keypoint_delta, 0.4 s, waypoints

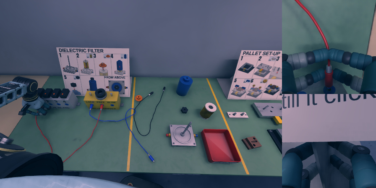R 732 355 -230, 98 2 -21, -19 52 -83, 0, tips 19 -9 130, 19 4 131, -19 7 130, -19 -5 131. L -583 626 355, -29 95 -11, -96 -29 3, 0, tips 19 5 108, 19 -6 108, -19 -12 109, -19 12 109. Base. Camera 664, 0 79 62, 100 0 0

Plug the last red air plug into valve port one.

R500500500501496499501496500t501524486i500476485m500467477r500530479 L500500506500500500500500500t500495496i500508494m500511492r500490493 B500500500
